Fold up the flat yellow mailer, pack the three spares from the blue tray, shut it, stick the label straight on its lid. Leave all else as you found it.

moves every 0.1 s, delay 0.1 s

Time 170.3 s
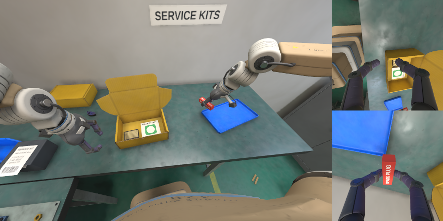C549 R552606354480592533418503442019t500483646i500518646e610529304 L437599297509598520475483595036t500526646i500474646e388507259 E486548

R446498468499472499500e473494514
R449498462499473500500t500508497i500488496e474496512
R445498464499472501500t500507498i500490497e469497513
R441499469499472502500t500508497i500488496
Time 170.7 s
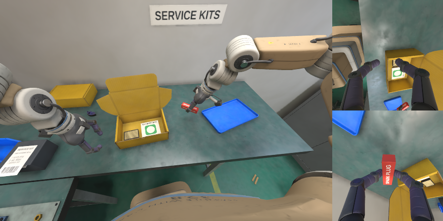C549 R528605343471593521450504414019t500483646i500518646e597526311 L437599297509598520475483595036t500526646i500474646e388507258 E486548

R440499471498472502500t500507498i500489497
R439499475498471503500t500506498i500491497
R439498482499472503500t500505498i500492497
R445501492499477504500t500504499i500493498
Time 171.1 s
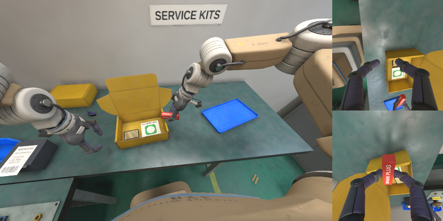C549 R502605331463593504490501401019t500483646i500519647e579526316 L437599297509598520475483595036t500526646i500474646e388507258 E486548

R453505500499481504500t500505498i500492497
R465515504499485503500t500506498i500491497
R480528504500491502500t500508497i500490496e474517501
R492536502i500488496
